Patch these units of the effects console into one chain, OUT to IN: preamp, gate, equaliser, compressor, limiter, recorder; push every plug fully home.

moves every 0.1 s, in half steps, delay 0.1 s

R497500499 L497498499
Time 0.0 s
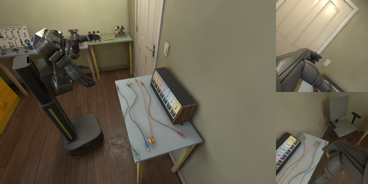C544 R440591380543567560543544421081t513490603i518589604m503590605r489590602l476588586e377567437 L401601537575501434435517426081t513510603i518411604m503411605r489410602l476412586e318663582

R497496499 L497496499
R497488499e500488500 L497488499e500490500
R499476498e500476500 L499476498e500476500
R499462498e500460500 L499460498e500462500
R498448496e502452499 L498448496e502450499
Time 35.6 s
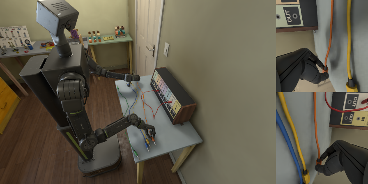C544 R527702356537565434587501550003t513527604i513548605m505536557r492533551l482533546e430667331 L498702519496565576400499495003t513473604i513451605m506463554r492466550l482467545e403658495

R511442526506444508500 L522436430491556504500
R514442533506440508500m500500498r500501498l500501498 L528440418492560506500
R518444538504438509500 L531444415492562506500r500499498l500499499
R520446541504438509500 L532448412490564507500
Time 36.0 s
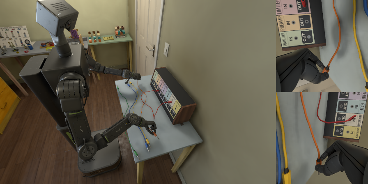C544 R530694362553569450567503575003t513527604i513548605m506537554r492534549l482534544e436661318 L503692507517568571404497527003t513473604i513451605m506462553r492465548l482466544e401653502

R523448544507438510500m500501499r500501499l500501499 L535450413489564505500
R524452546507438510500 L535452413489564505500
R526454545507438510500 L536454412489564505500
R528456545507438510500 L538456412489564505500
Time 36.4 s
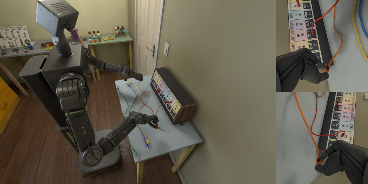C544 R534686371563573472537504593004t513527604i513549605m506538553r492535548l482535543e448650307 L510685492538573557419496559003t513473604i513451605m506462553r492464547l482465543e405647508

R530456544507438510500m500500499r500501499 L541456413489564505500
R532458543507438510500 L542458415489564505500
R534458544507438510500 L543460414490564507500
R538460542507438510500 L546462415490564507500
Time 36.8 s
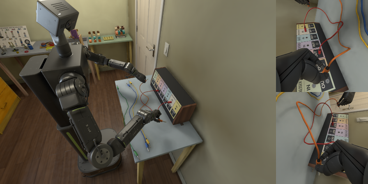C544 R539680379564577496502503600004t513527604i513549605m506538553r492535547l482535543e463638303 L517678478552577537445497584003t512472604i513451605m506462553r492464547l482465543e415639512

R541462544507440510500 L547464417490562507500
R538464542506444508500 L547466423489556505500t502487496r500499500
R535468541508450508500 L545468428490548502500
R533474540507462506500 L544474440492532501500
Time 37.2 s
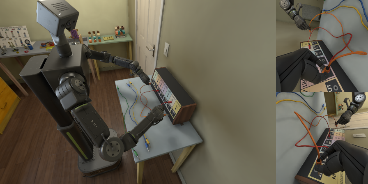C544 R545675386557580517471500596004t513527604i513548605m506538553r492536547l482535543e473633308 L525673464558580515474501597003t512472604i513451605m506462553r492464547l482465543e428633511

R531480537505476502500 L538482451496518502500
R525488528503488501500 L531490467
R519494518 L523496482
R510498509
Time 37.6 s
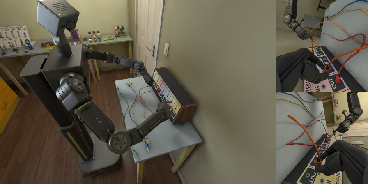C544 R550673392554581525461497592004t513527604i513548605m506538553r492536547l482535543e479633315 L531671458558581509482502598003t512472604i513451605m506462553r492464547l482465543e435633506

R504498505 L504498498499500498500
hold
hold
hold
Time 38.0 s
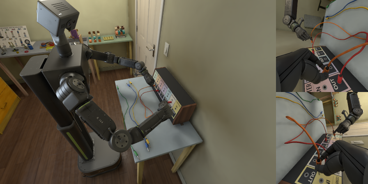C544 R550673392554581525461497592004t513527604i513548605m506538553r492536547l482535543e479634316 L532671457559580509482502598003t512472604i513451605m506462553r492464547l482465543e436633506

hold
R496510500 L502498499499498507500t503487496
R493520499499502498500 L506496498496494517500
R491536499 L511496500497492528500
R493546499500502496500 L513498501495490535500
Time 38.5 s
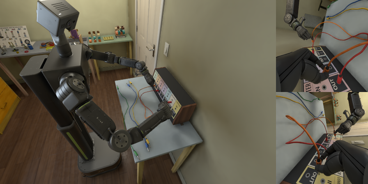C544 R550676392554580524462498592004t513527604i513548605m506538553r492536547l482535543e478635316 L533671457552585509480502598003t513472604i513451605m506462553r492464547l482465543e438632504

R496552500500502496500 L516498502495488539500
R501552502 L516498502493488540500
R509540505 L517500504495490533500
R516528506 L517500504497492523500
